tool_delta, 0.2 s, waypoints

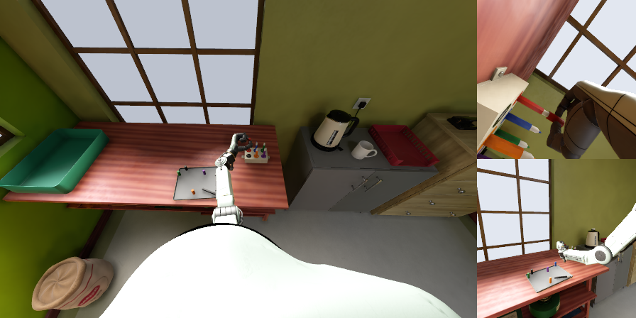R 79 710 713, 92 0 38, -38 -11 92, 3, tips 23 39 128, 25 69 131, 8 53 78, -13 51 69. Camera 1650, 0 79 62, 100 0 0

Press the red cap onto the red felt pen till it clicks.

R509499500500500500497t500503499i500497498m500500501r500500500
